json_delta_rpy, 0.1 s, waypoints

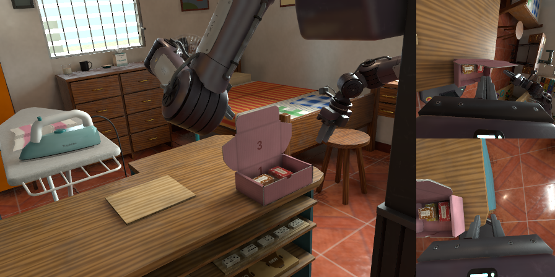R 340 -243 112, 34 17 -93, 0 -98 -18, 24. L 394 113 272, 12 -66 -74, 0 -75 66, 1. Base. Camera -380 659 553, 80 -48 -35, -54 -84 -9

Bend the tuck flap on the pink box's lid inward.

{"right": {"position": {"x": 0.6, "y": -2.8, "z": 0.0}, "rotation": {"roll": -0.4, "pitch": -0.3, "yaw": 0.0}}, "left": {"position": {"x": 27.7, "y": -75.0, "z": 2.0}, "rotation": {"roll": -0.6, "pitch": 4.8, "yaw": -4.3}, "grip": 0.00}, "base": {"forward": 0.0, "left": -0.4, "turn_left": 0.0}}
